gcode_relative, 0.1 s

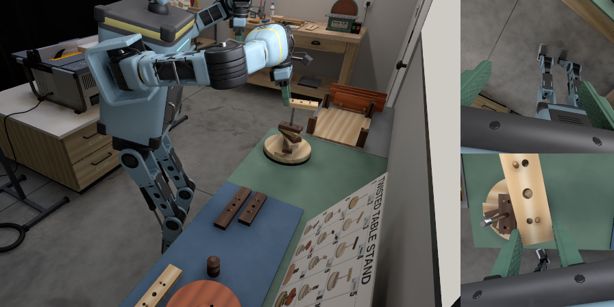R 513 -91 266, 26 -4 -96, -14 -99 0, 38. L 305 238 351, 1 0 -100, 0 -100 0, 110. Base. Camera 422 -1058 687, -9 82 -57, 99 13 3

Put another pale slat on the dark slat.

T1 G91 G1 X0.0 Y1.7 Z1.0 A0.1 B0.0 C0.6 S27.8
